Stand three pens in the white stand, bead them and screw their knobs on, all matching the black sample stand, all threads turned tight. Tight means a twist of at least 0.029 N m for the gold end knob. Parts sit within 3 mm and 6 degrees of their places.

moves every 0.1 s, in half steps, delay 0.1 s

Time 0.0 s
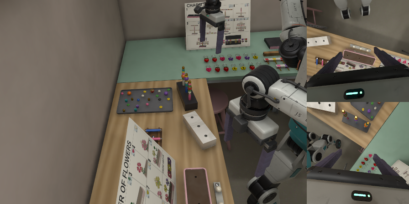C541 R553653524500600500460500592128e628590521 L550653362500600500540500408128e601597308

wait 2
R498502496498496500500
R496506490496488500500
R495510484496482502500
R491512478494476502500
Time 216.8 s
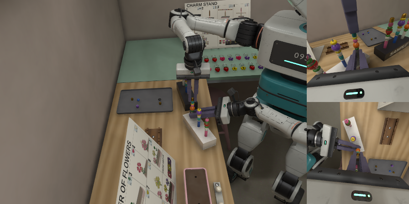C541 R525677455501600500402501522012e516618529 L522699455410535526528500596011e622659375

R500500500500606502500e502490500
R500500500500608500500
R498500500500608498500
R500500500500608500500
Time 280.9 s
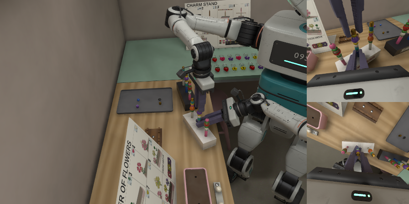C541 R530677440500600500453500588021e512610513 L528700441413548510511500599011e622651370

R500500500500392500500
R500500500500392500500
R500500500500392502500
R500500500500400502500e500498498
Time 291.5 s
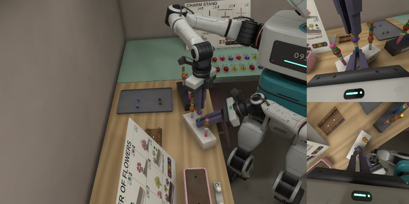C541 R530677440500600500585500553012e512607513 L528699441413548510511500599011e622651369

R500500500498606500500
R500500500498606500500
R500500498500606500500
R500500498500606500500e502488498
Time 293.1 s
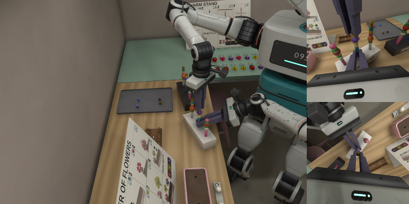C541 R530677440500600500431500428012e514602514 L528699441413548510512500599011e622651369

hold
hold
R500500500500528500500
R500500500500554500500
R500500498500540500500e502492500
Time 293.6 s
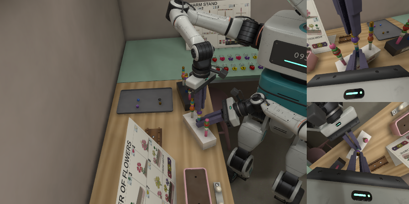C541 R530677440500600500425500434012e514602514 L528699441413548510512500599011e622651370

hold
hold
hold
hold
R500500500500500500509 L500500500500500500519
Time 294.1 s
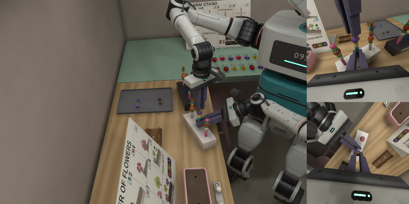C541 R530677440500600500415500448012e514601513 L528699441413548510512500599011e622651369

hold
hold
hold
hold
hold
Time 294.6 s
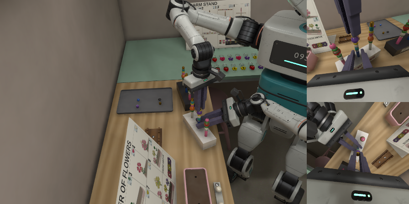C541 R530677440500600500415500448013e514601513 L528699441413548510511500599030e622651369

hold
R500500500500500500509
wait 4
R500500500500500500510
hold
hold
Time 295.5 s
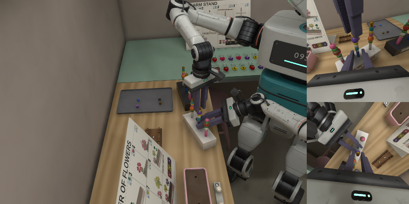C541 R530677440500600500415500448023e514601513 L528699441413548510511500599030e622651369

hold
R498488502 L508494500
R498466504 L524486499
R494458508500492500500 L538478495
R485466515500478500500 L548474494
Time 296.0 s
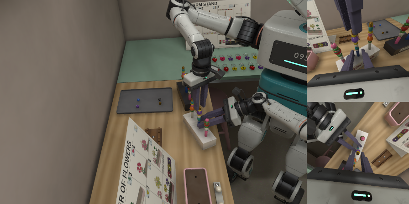C541 R530674441500600500415500448023e515600514 L530698441413548510512500599030e623650368

R477480523500466500500 L550480490
R475492527500460500500 L549494482500504500500
R473498527502456500500 L543506472500508500500
R473502527502456502500 L539516463500510500500
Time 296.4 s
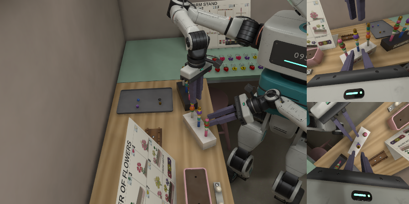C541 R525669446500600500432500427023e516604521 L543694437413548512514500599030e631648360

R473504529500456502500 L526514459500512500500
R473506531500456500500 L508504456500516500500
R471510531500456500500e509518528 L492494460500516500500
R471516531502454500500 L479488467500512500500
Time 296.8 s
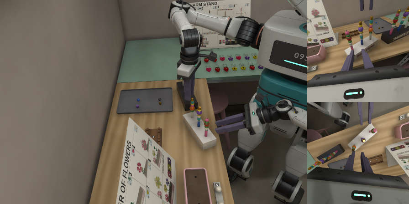C541 R519669452500600500460500408023e517609528 L547696428415548521523500597030e642643351

R469520533500454500500 L481488479500508500500
R467524537500456500500 L490494492
R467524535500456502500
R471520529500456502500 L500500500
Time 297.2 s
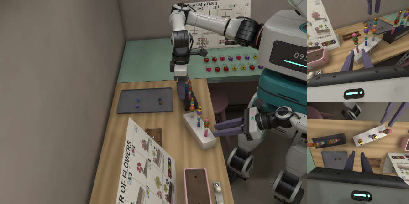C541 R512674460501600500494500400023e520616535 L544694424416548525528500596030e642639350

R475520527502456500500
R475522527502456500500
R473522529500456502500
R471522531500456502500
